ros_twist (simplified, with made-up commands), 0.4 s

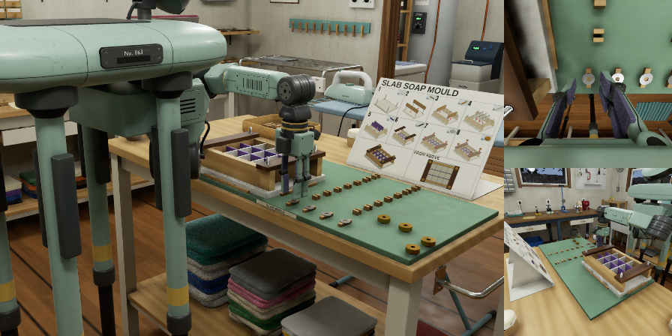R 474 -146 898, 0 0 -100, -10 -100 0, 40. Base. Camera -531 -917 1354, 71 64 -31, 67 -74 1

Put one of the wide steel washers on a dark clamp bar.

twist: {linear: {x: 0.003, y: -0.001, z: -0.012}, angular: {x: 0.00, y: 0.00, z: 0.00}}
gripper: {position: 0.040}
cmd_vel: {linear: {x: 0.000, y: 0.000}, angular: {z: 0.000}}
